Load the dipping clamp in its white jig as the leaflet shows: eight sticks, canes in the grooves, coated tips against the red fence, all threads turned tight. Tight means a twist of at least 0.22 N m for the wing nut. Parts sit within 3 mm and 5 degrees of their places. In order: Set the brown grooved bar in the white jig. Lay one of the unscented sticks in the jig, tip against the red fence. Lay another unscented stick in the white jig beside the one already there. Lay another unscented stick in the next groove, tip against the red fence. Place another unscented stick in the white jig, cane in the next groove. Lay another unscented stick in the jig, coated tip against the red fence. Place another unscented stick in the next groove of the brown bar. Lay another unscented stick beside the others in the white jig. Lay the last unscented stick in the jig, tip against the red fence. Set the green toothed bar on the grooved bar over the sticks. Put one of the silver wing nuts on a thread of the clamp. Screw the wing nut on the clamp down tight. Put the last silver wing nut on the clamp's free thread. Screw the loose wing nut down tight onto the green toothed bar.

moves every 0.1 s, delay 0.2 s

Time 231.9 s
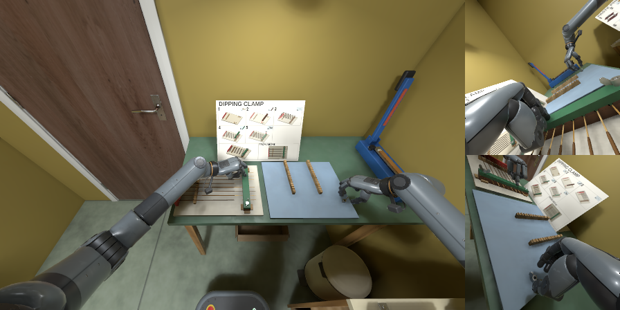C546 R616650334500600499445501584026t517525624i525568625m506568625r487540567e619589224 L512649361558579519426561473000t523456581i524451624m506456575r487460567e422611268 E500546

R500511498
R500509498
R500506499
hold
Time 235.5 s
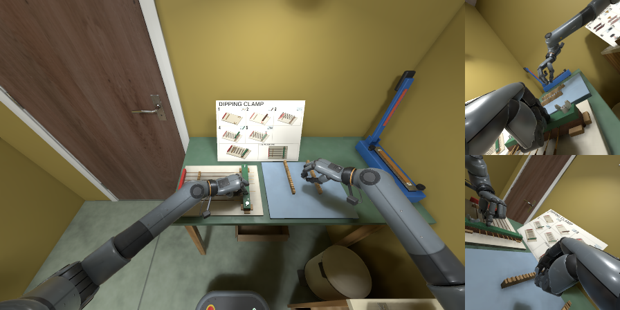C546 R572637350470592527439460569004t517536623i524558624m506555624r487542557e610602228 L512649338558579520425561473000t523456581i524452624m506456575r487460567e412614252 E500546

R451500519496505496500
R452500518495507496500
R455501516494511496500
R460501515493515496500
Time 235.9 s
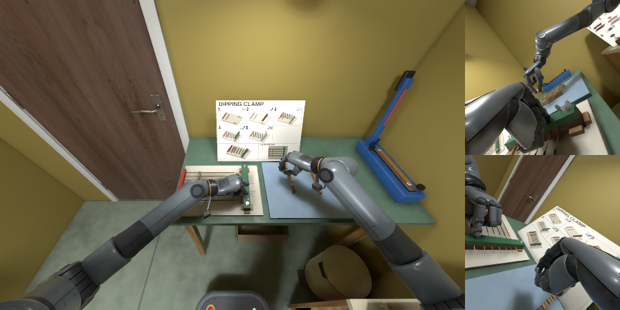C546 R551637358477595522441468574004t517536623i524558624m506555624r487542556e605606240 L512649338558579519426561473000t523456581i524452624m506456575r487460567e412614252 E500546

R467501512493517497500
R474501509494517497500 Li500502499
R478502507494517497500
R480502507495517497500
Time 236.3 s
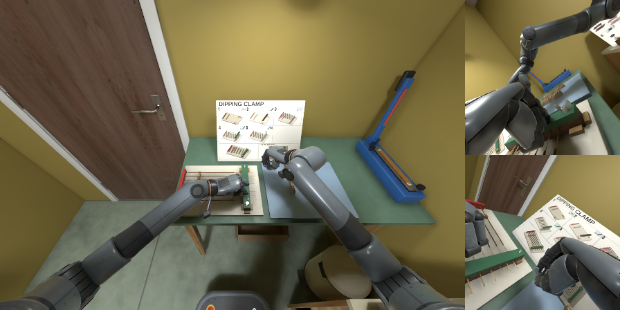C546 R535637364486598516457479588004t517536623i524558624m506555624r487542556e592613251 L513649338558579519426561473000t523456581i524452624m506456575r487460567e412614252 E500546

R479501508495517497500
R479501508494517497500
R479502508494517497500
R479502508494516497500
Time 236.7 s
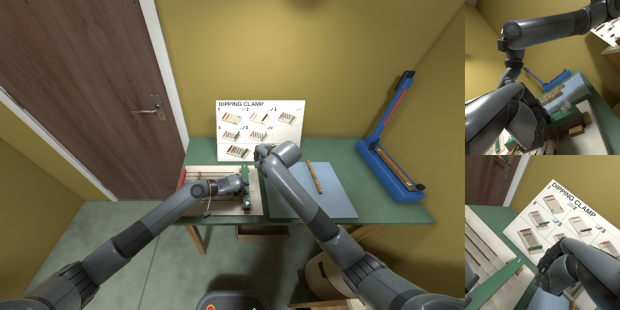C546 R526637368493599510480488597004t517536623i524558624m506555624r487542556e578616259 L512649338558579519426561473000t523457581i524452624m506456575r487460567e412614252 E500546

R478501507494516497500e470487534
R480501507494516497500e477482535
R482503507495515498500e483479534
R485506505496512498500e486480530
